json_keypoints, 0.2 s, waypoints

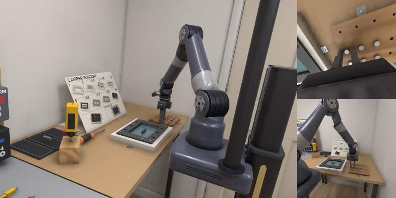R 366 -315 34, 0 0 -100, 1 -100 0, 26. Base. Camera -28 899 481, 37 -90 -25, -91 -40 11
{"arm": {"points": [366.2, -315.4, 153.8, 365.5, -292.4, 33.8, 366.1, -338.2, 33.8]}, "base": [0.0, 0.0, 0.000]}

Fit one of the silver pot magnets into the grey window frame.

{"arm": {"points": [365.7, -315.6, 153.5, 365.2, -305.4, 33.5, 365.5, -325.4, 33.5]}}
